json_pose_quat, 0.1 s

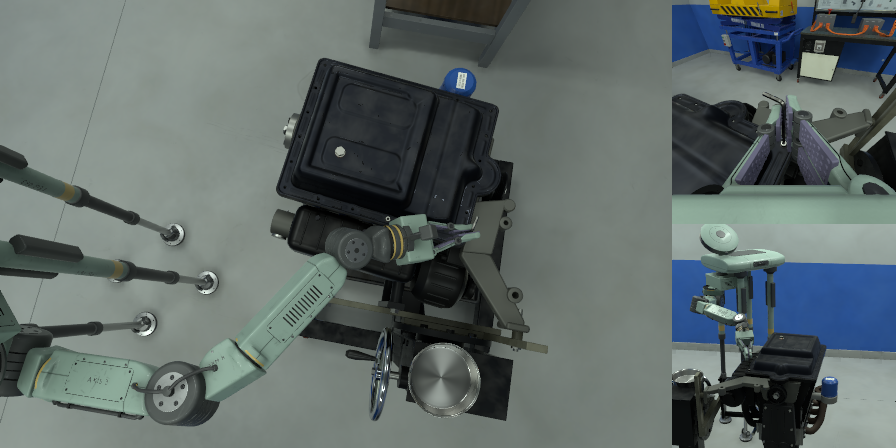R 510 831 1023, 40 86 -33, 91 -42 0, 4. Camera 476 552 1885, -14 9 -99, 56 83 0
{"arm": {"position": [0.510, 0.831, 1.023], "rotation": [0.312, -0.687, -0.439, -0.488], "gripper": 0.004}}

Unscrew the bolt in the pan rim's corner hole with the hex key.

{"arm": {"position": [0.508, 0.833, 1.022], "rotation": [0.249, -0.736, -0.350, -0.524], "gripper": 0.000}}
